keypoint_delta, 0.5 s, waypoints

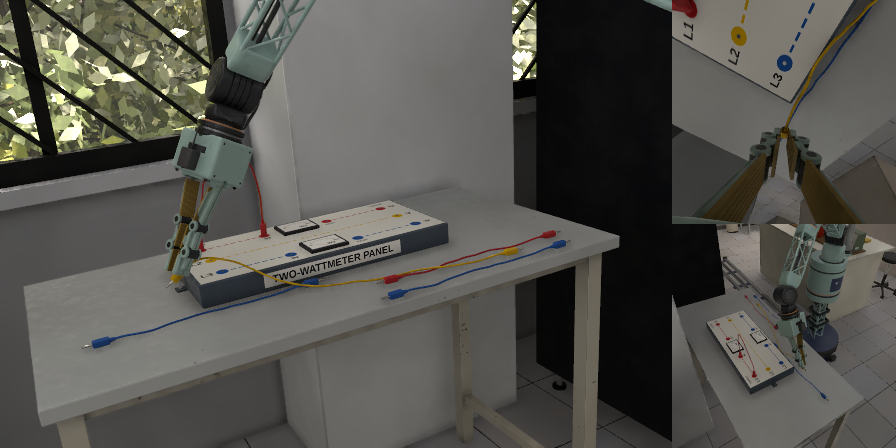R -327 408 1154, -39 89 -24, 72 13 -68, 11. Camera 521, -3 30 95, 100 9 0

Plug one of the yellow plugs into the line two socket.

R467467521581523587571521611
